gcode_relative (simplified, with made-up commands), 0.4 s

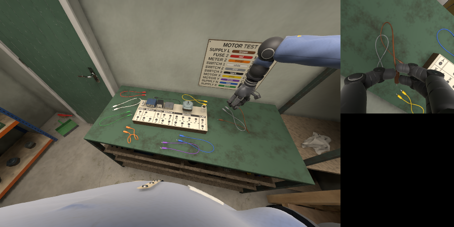R 708 -320 185, -4 -1 -100, -53 85 1, 2, tips 0 -15 158, 15 6 160, -15 14 160. Base. Camera 131 7 754, 60 12 -79, 19 -98 -1

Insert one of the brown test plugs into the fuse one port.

G91 G1 X15.2 Y-11.7 Z101.4 A-2.6 B3.7 C-23.8 S0.2
